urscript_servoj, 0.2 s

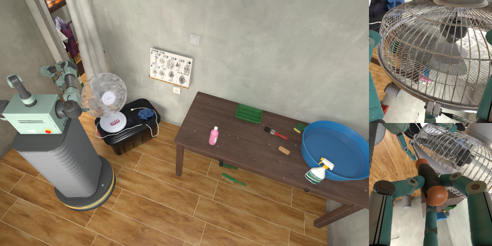R joints 103 -11 -121 71 144 -113 164, 497 -2 242, 1 -50 -86, 62 -68 40, 26, tips 0 -19 145, 20 12 146, -18 12 146. L joints 20 14 -43 70 -78 34 -52, 512 -63 24, 42 -88 -22, 76 21 62, 142, tips 0 89 142, 72 -42 144, -79 -47 140. Torso joints 393. Base. Camera -948 -871 1614, 61 -6 -79, -4 -100 4
servoj([1.7943, -0.2001, -2.1176, 1.2309, 2.5048, -1.9787, 2.8549]) # right
rq_move(208) # right
set_thumb([0.000, -0.019, 0.145]) # right
set_index([0.020, 0.012, 0.146]) # right
set_middle([-0.018, 0.012, 0.146]) # right
servoj([0.3466, 0.2373, -0.7535, 1.2233, -1.3593, 0.6021, -0.9112]) # left
rq_move(0) # left
set_thumb([0.000, 0.089, 0.142]) # left
set_index([0.072, -0.042, 0.144]) # left
set_middle([-0.079, -0.047, 0.140]) # left
set_torso([0.393])
set_base([0.000, 0.000, 0.0000])

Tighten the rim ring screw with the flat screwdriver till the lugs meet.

servoj([1.7960, -0.1948, -2.1090, 1.2425, 2.4950, -1.9803, 2.8388]) # right
rq_move(235) # right
set_thumb([0.003, 0.001, 0.134]) # right
set_index([-0.024, -0.003, 0.112]) # right
set_middle([0.024, -0.005, 0.111]) # right
servoj([0.3470, 0.2365, -0.7554, 1.2242, -1.3628, 0.5961, -0.9081]) # left
set_thumb([0.000, 0.086, 0.143]) # left
set_middle([-0.072, -0.041, 0.144]) # left
